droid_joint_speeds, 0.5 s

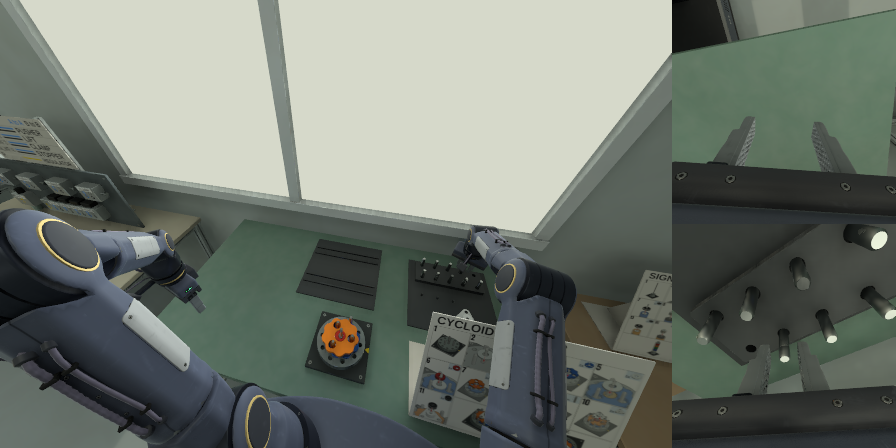R joints 4 68 -13 44 -16 50 25, 719 -322 65, 27 -13 -95, 44 90 0, 28. L joints 23 7 -27 108 -12 51 -58, 278 500 182, 0 0 -100, 26 97 0, 60. Torso joints 589. Base. Camera 55 22 762, 73 19 -65, 25 -97 0

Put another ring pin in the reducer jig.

[0.00, 0.00, 0.00, 0.00, 0.00, 0.00, 0.00, 1.00, 0.00, 0.00, 0.00, 0.00, 0.00, 0.00, 0.00, 0.46, 0.000, 0.000, 0.000, 0.000]
